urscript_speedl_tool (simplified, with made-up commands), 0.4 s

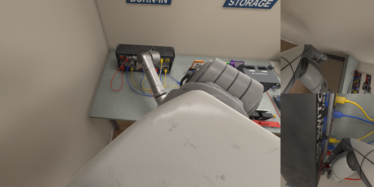R -88 599 661, -84 5 54, 2 100 -5, 0, tips 17 41 134, 18 61 135, 7 49 68, -11 47 60. L -268 700 -126, 40 -16 90, 56 -74 -38, 104, tips 9 10 133, 25 -112 135, 6 -113 135, -11 -113 131. Base. Head -47 59. Camera 751, 0 85 52, 100 0 0

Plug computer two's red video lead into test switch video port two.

right: speedl(in_tool([0.000, 0.000, 0.000, 0.00, 0.00, 0.00]), a=5)
right: rq_move(254)
right: set_thumb([0.000, 0.000, 0.000])
right: set_index([0.000, 0.000, 0.000])
right: set_middle([0.000, 0.000, 0.000])
right: set_ring([0.000, 0.000, 0.000])
left: speedl(in_tool([0.000, 0.000, 0.000, 0.00, 0.00, 0.00]), a=5)
left: rq_move(0)
left: set_thumb([0.000, 0.000, 0.000])
left: set_index([0.000, 0.000, 0.000])
left: set_middle([0.000, 0.000, 0.000])
left: set_ring([0.000, 0.000, 0.000])
set_base([0.000, 0.000, 0.000])
set_head([0.00, 0.00])
